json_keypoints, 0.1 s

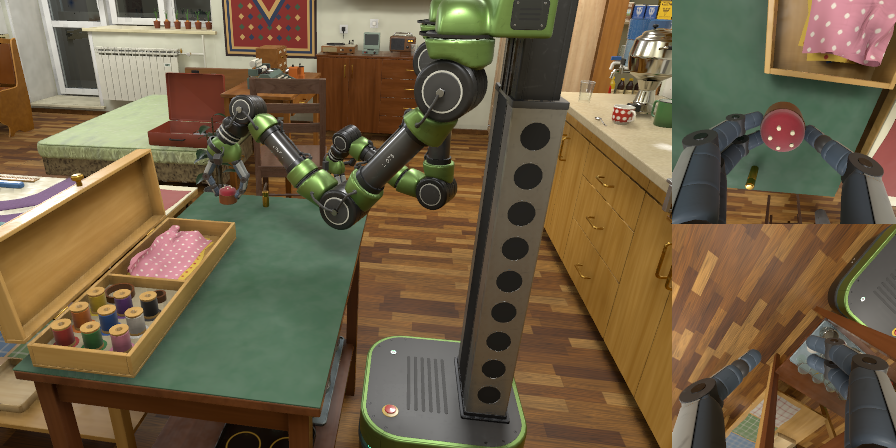R 399 -406 708, 0 0 -100, -67 74 -1, 50, tips 0 -34 146, 12 32 147, -12 33 147. L 630 34 875, 0 0 -100, 100 2 0, 40, tips 0 28 145, 12 -30 146, -12 -27 147. Base. Camera 172 1264 1371, 12 -90 -42, -99 -14 1
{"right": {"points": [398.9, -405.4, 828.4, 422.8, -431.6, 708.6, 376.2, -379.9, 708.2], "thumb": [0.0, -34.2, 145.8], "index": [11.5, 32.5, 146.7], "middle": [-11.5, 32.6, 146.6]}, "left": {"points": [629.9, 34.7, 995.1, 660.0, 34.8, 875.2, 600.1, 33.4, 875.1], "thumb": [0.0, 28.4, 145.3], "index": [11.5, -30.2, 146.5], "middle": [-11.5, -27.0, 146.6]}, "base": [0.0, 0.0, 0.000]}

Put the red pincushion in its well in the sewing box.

{"right": {"points": [398.9, -405.3, 828.3, 422.9, -431.8, 708.6, 376.1, -379.9, 708.1], "thumb": [0.0, -34.4, 145.8], "index": [11.5, 32.7, 146.7], "middle": [-11.5, 32.9, 146.6]}, "left": {"points": [632.0, 87.8, 997.4, 654.7, 90.9, 877.5, 609.5, 85.9, 877.4], "thumb": [0.0, 17.6, 142.8], "index": [11.5, -21.1, 144.6], "middle": [-11.5, -18.2, 144.7]}, "base": [0.0, -0.1, 0.000]}
